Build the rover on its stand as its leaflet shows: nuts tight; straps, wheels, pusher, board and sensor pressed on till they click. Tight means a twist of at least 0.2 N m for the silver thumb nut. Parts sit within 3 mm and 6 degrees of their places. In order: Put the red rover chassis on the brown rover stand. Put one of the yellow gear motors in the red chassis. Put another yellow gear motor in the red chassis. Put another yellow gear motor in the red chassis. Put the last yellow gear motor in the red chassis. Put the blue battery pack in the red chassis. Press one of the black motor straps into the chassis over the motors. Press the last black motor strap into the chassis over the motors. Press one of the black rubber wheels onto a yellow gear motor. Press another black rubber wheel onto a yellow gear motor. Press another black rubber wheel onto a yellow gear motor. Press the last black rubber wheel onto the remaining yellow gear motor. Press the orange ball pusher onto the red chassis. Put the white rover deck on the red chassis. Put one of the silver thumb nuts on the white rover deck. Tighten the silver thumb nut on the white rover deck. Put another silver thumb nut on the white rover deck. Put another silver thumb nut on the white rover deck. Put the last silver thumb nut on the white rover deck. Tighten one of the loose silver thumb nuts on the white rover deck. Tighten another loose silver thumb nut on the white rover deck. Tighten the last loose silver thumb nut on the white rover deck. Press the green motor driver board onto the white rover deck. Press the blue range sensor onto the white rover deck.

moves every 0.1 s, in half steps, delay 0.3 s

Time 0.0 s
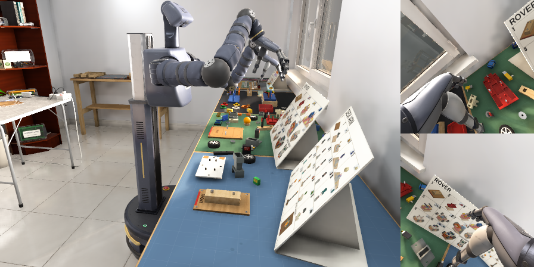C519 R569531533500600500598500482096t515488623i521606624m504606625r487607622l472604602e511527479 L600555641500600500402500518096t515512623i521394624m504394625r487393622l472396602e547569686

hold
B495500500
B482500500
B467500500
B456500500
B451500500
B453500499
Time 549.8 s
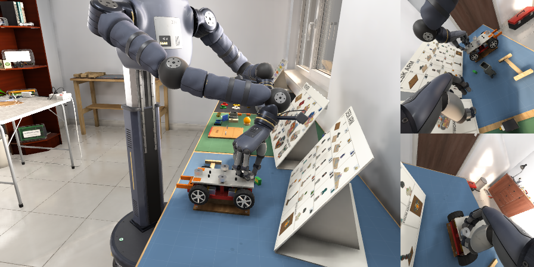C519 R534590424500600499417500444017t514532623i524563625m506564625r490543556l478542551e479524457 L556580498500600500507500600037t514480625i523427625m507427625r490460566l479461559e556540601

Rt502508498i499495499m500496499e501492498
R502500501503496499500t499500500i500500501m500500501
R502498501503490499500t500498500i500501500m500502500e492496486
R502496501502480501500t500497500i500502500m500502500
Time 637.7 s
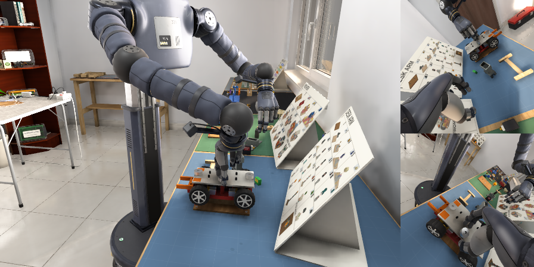C519 R514590419501600501489499599036t515521624i524572625m506573626r490540566l478540559e454516430 L556580498500600500507500600037t514480625i523427625m507427625r490460566l479461559e556539601

hold
hold
hold
hold
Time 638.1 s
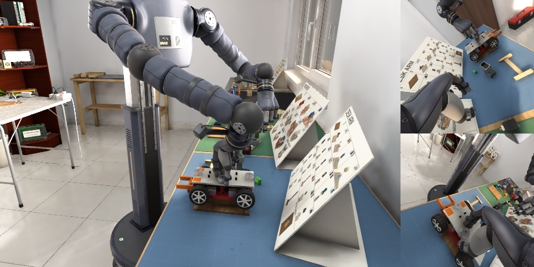C519 R513590419500600500475500597036t515521624i524572625m506573626r490540566l478540559e462515434 L556580498500600500507500600037t514480625i523427625m507427625r490460566l479461559e556539601

hold
hold
Rt500508501i500491500m500491500
R498500499t500503500i499498500m500498499
R498500499500502500500t501514497i499493498m500493497r500500498l501500499
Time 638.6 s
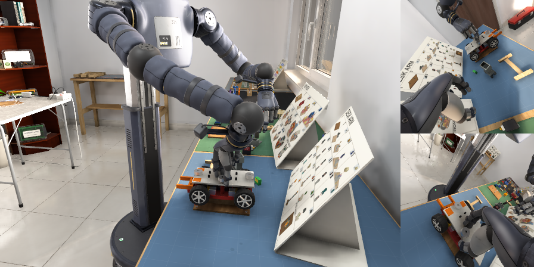C519 R514590419500600500475500597036t515521624i524572625m506573626r490540566l478540559e462515434 L556580498500600500507500600037t514480625i523427625m507427625r490460566l479461559e556539601

Rt500505500i500494500m500494500r500499500l501499500
R500500500502506501500t500502501i500496501m500497501r500500501
R500500500502514501500t500499500i500501500m500501500r500500501
R498500499500532500500t502514495i499496498m500496497r500501498l500501498e461500476
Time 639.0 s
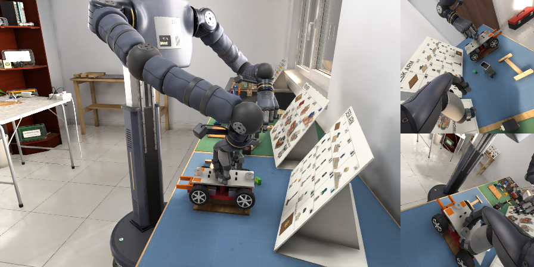C519 R513590418500600500476500597020t515531623i524565625m506566624r490540565l479539559e462515434 L556580498500600500507500600037t514480625i523427625m507427625r490460566l479461559e556539601

R498502499498550499500t503524490i498490495m500490495r500500497l500500497
R498502499500576500500t502522492i498489496r500500497l501500497
R497500501500596500500t503525490i498486495m499488495r500500497l501500498e383508457
R497498501501604498500r500500497l501501498
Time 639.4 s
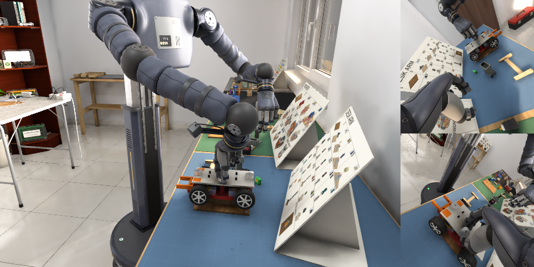C519 R514590418500600500493500600018t515532623i524565625m506565624r490540565l479539558e459515432 L556580498500600500507500600037t514480625i523427625m507427625r490460566l479461559e556539601

R497500501501606498500t503527489i498484495m500486495r500500497l500500498
R499500502499598497500r500500497l500500498e400490483
R499500502498588499500
R498500499500578500500t503524490i498486496m499488495r500501497l500501498
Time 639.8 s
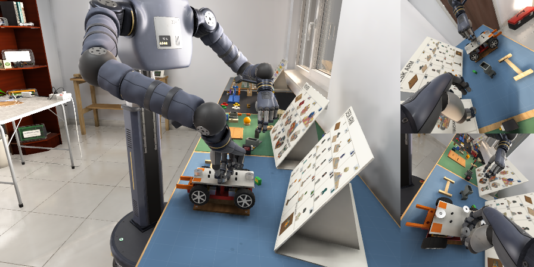C519 R513590418499600500560501580016t515534623i524564624m505564624r490540561l479540555e436517424 L556580498500600500507500600037t514480625i523427625m507427625r490460566l479461559e556540601

R500500500501568498500t503522491i498488496l500501498
R499500502498560499500t503520493i498489497m499489496
R499500502500558500500t503518494i497490497m500491497r499501499l500501499e481500500
R500502500500560500500
